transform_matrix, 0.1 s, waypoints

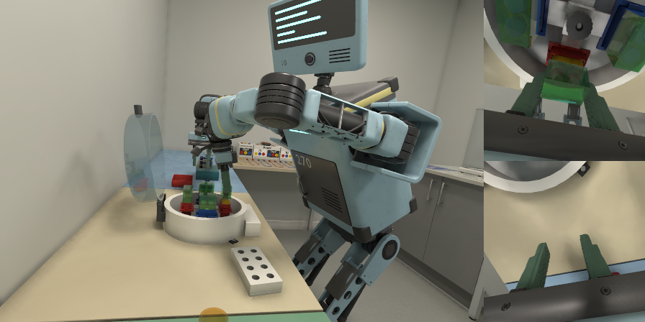R 452 -254 171, 0 0 -100, 99 -16 0, 41. L 402 -42 138, -21 3 -98, -16 -99 1, 51. Base. Camera 640 729 366, -34 -93 -17, -94 33 10
right matrix: 0.159 0.987 0.000 0.452 0.987 -0.159 0.000 -0.254 0.000 0.000 -1.000 0.171; gripper: 0.041
left matrix: 0.963 -0.161 -0.215 0.402 -0.159 -0.987 0.030 -0.042 -0.217 0.005 -0.976 0.138; gripper: 0.051
base: 0.000 0.000 0.000

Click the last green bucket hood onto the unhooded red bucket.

right matrix: 0.158 0.987 0.000 0.451 0.987 -0.158 0.000 -0.253 0.000 0.000 -1.000 0.171
left matrix: 0.962 -0.161 -0.222 0.401 -0.155 -0.987 0.047 -0.041 -0.227 -0.011 -0.974 0.131; gripper: 0.044
